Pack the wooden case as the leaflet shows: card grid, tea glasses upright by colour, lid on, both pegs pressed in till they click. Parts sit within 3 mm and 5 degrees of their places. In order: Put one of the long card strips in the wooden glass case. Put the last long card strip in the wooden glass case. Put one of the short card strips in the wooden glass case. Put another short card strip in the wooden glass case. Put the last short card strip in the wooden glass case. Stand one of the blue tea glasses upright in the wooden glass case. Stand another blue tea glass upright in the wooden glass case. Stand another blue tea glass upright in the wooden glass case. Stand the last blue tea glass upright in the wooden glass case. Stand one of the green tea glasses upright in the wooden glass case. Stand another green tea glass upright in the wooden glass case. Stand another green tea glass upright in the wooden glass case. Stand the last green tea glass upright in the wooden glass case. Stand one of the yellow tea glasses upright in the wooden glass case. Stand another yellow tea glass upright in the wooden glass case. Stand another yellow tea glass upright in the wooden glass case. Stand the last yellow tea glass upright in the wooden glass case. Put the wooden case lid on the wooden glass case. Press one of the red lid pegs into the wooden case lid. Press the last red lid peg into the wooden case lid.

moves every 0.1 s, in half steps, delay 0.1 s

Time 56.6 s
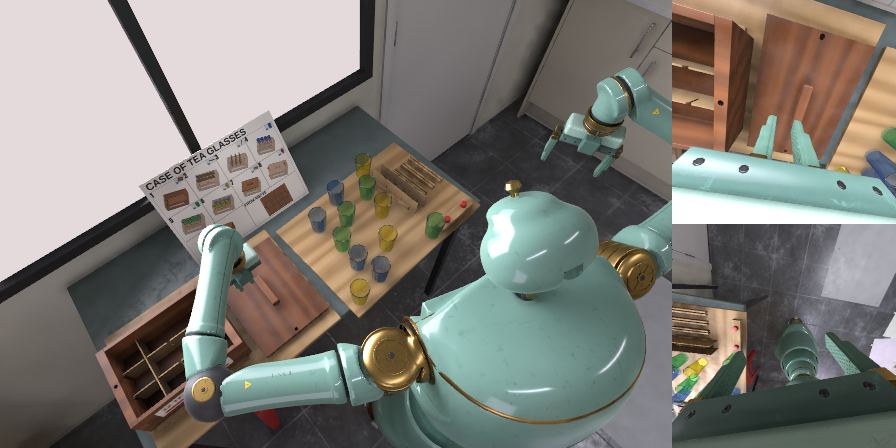C559 R638696400500600500588500453110e697670368 L436738348499600499578501563022e441685277

L583498567e500490576
L584498565
L586498565502498500500
L586500565
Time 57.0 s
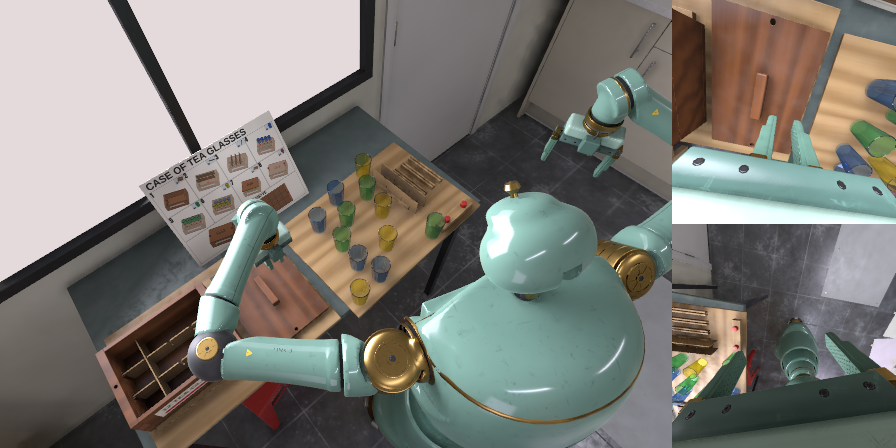C559 R638697399500600500588500453110e697671368 L456738364499600499578501563022e440683294

L584500565
L582498563
L584498565
L584500565
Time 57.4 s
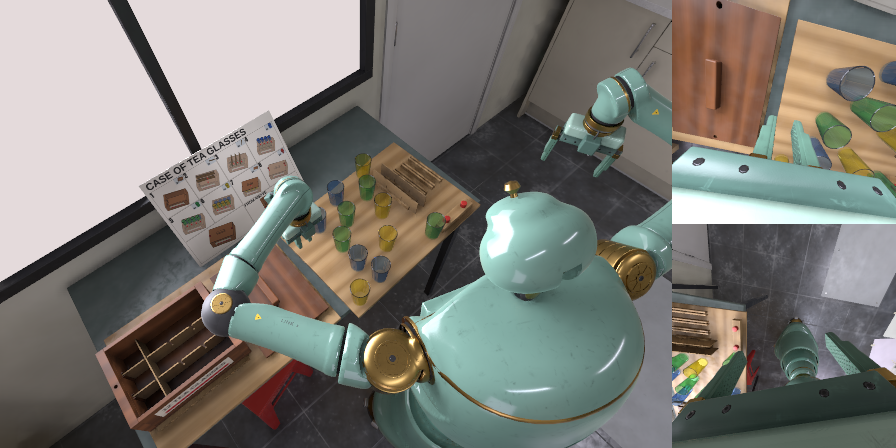C559 R638696400500600500588500453110e697670368 L475738379499600499577502564022e445681313

L584500565
L584498565
L584498565
L584498565502498498500
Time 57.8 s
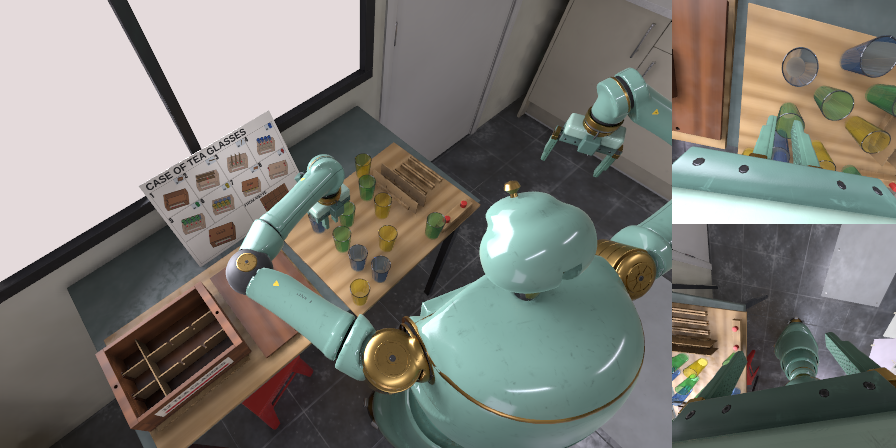C559 R638696400500600500588500453110e697670368 L493738393499600499577502564022e455679332

L583498567
L581498567
L582500565
L582502565502500500500
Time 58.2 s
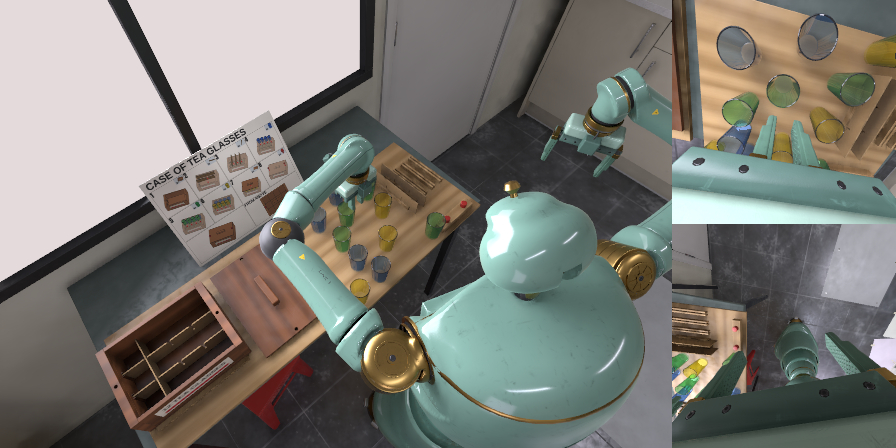C559 R638696400500600500588500453110e697670368 L512738408499600499576501565022e471679348

L582506565
L580514563
L570524558
L544534539
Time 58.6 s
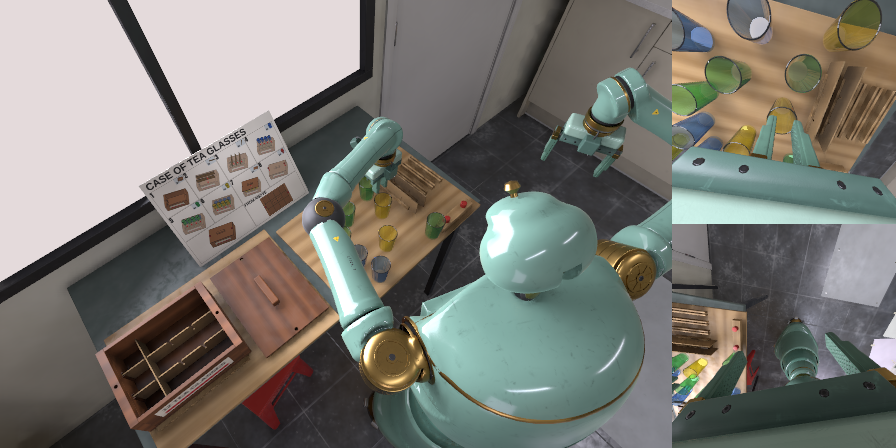C559 R638696400500600500588500453110e697670368 L530740422499600499576502565022e493681360

L520538518
L503526506502500500500
hold
hold
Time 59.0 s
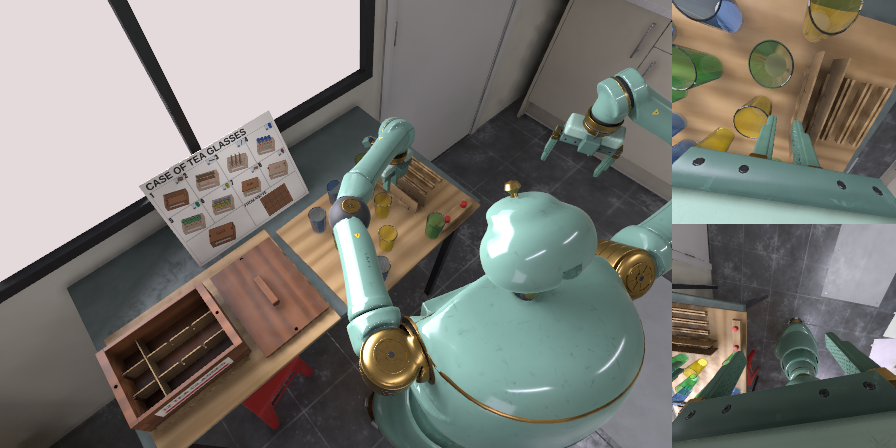C559 R638696400500600500588500453110e697670368 L536747428499600499576501565022e504686363

hold
hold
hold
L496498498
hold
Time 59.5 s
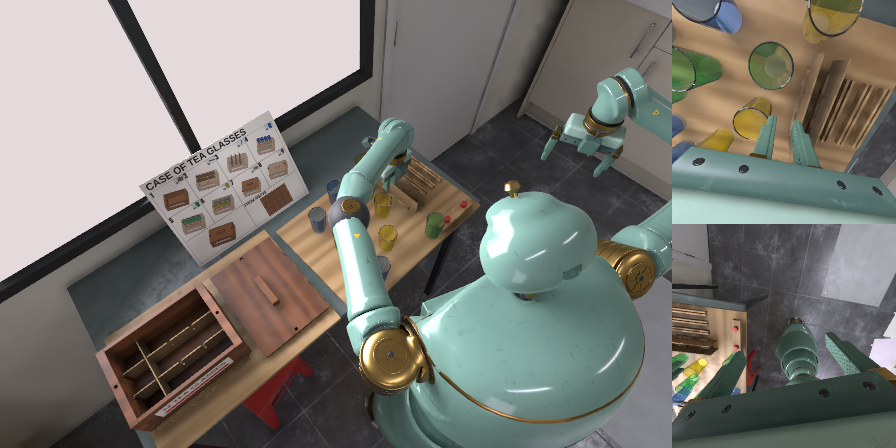C559 R638696400500600500588500453110e697670368 L536747428499600500576501565022e504686363

hold
L500500500
hold
B500499500
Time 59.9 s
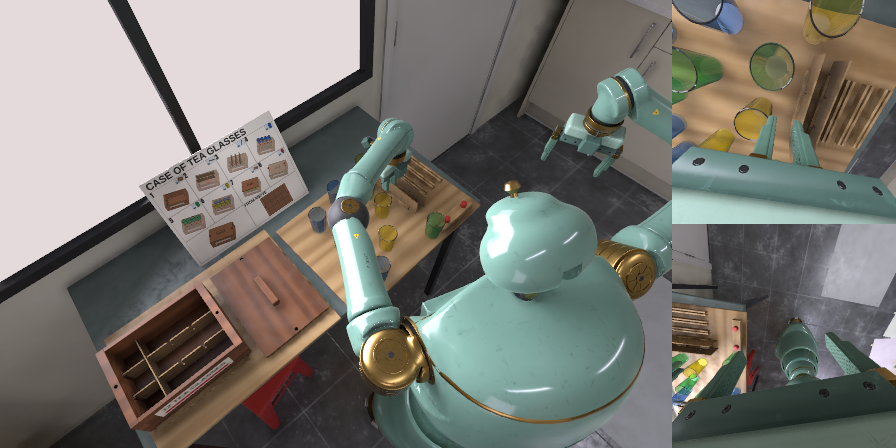C559 R638697400500600500588500453110e697670368 L536747428499600500576501565022e503686363

B503491500
B509478500
B513467500
L506502505 B513464499
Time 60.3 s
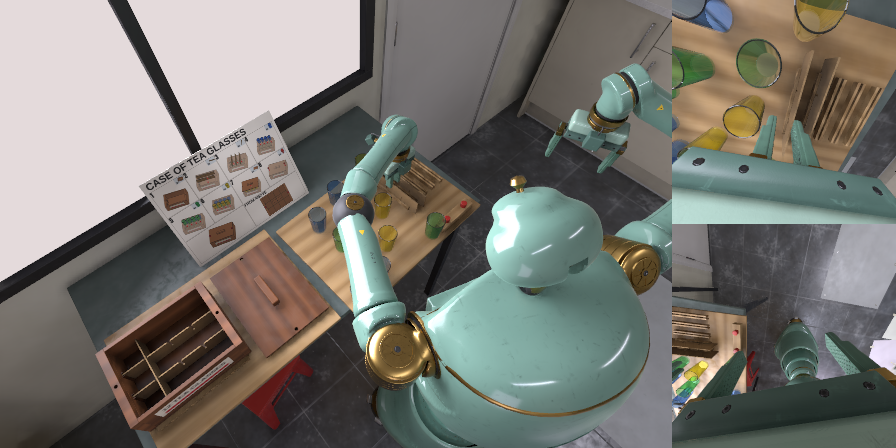C559 R643696404501600500588500453110e701670372 L541747432499600500576501565022e507686366

B510470499
B505485500
hold
hold
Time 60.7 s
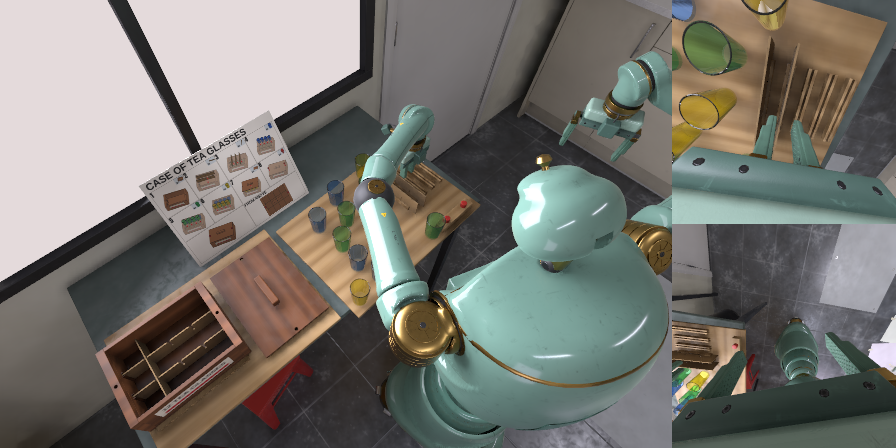C559 R653697411500600500588500453110e710671379 L550747439499600499576501565022e517686374

hold
hold
hold
hold
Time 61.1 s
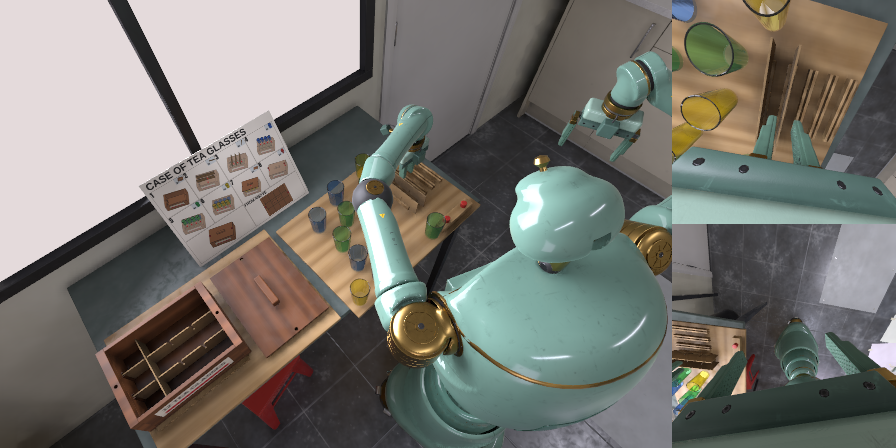C559 R652697411500600500588500453110e710670379 L550747439499600500576501565022e517686375

hold
hold
hold
hold
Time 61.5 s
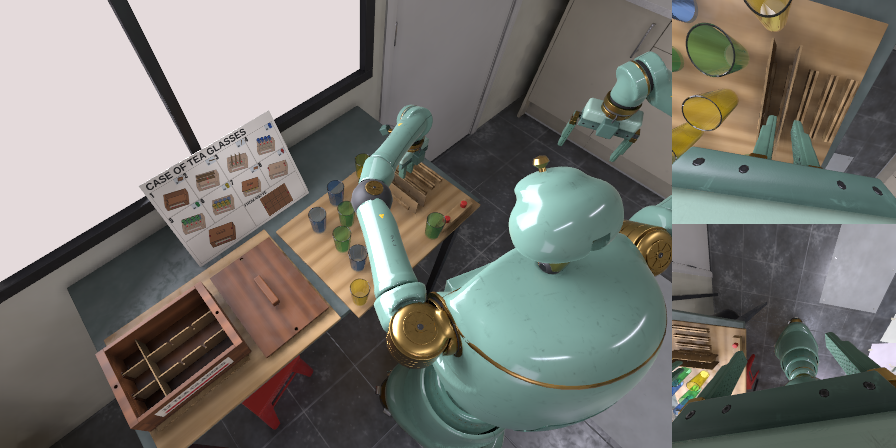C559 R652697411500600500588500453110e710670379 L550747439499600500576501565022e517686374

hold
hold
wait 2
L498520502
L495542506500498500500
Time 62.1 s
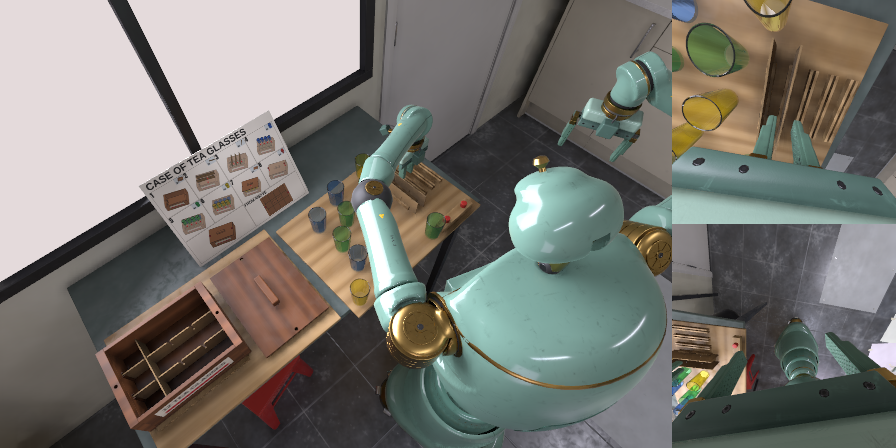C559 R652697411500600500588500453110e710670379 L550747439499600500576501565022e517686374

L495552506
L498550504
L498540502
L500526500
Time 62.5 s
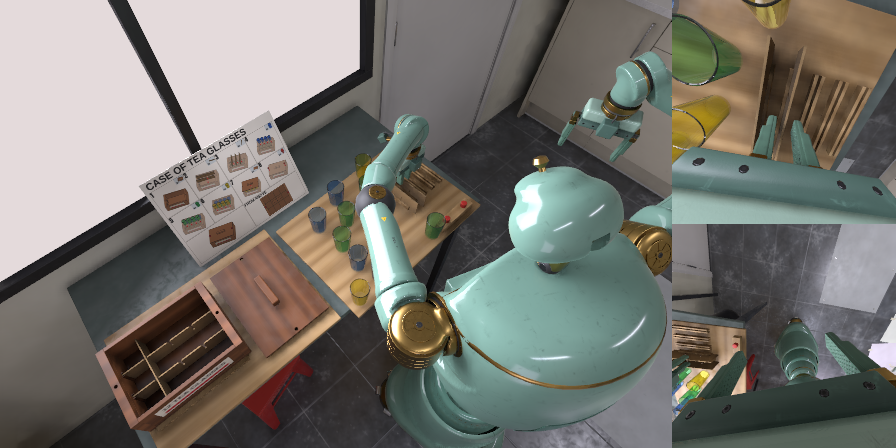C559 R652697411500600500588500453110e710670379 L549757440499600499576501565022e519693375

L502514498
hold
hold
hold
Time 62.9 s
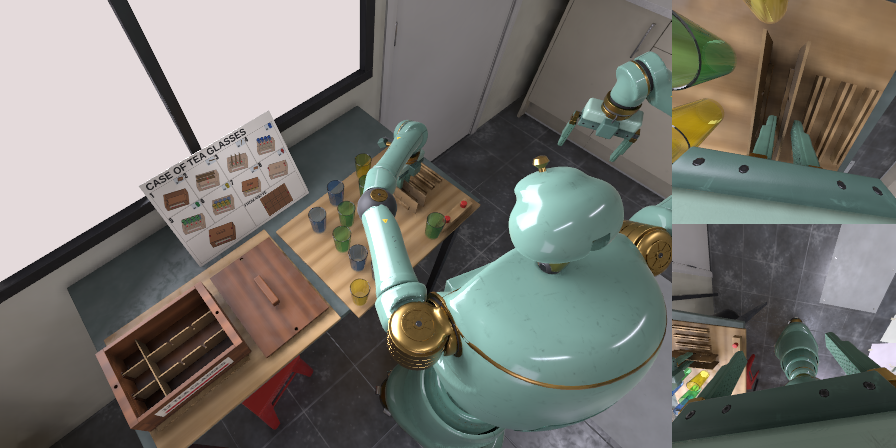C559 R652696411500600500588500453110e710670379 L549761440499600500576501565022e520695375

hold
L500498500
hold
L502498500
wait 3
L498498498500500500478
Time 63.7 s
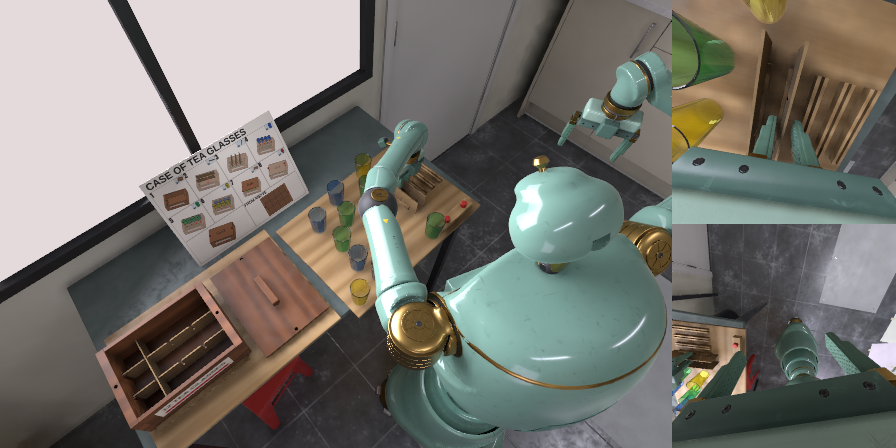C559 R652697411500600500588500453110e710670379 L549761440499600500576501565022e520695375

hold
hold
hold
L502490500
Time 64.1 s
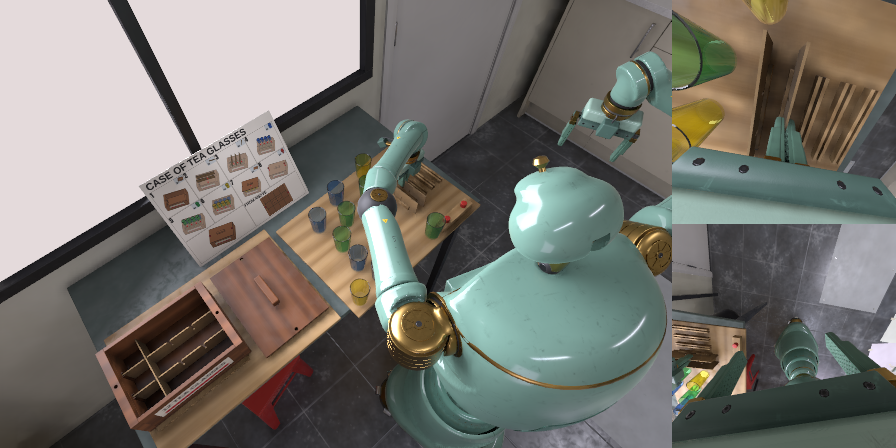C559 R652696411500600500588500453110e710670379 L549761440499600500576501565002e520695375

L502476500
L500454498
L500430498
L496414496
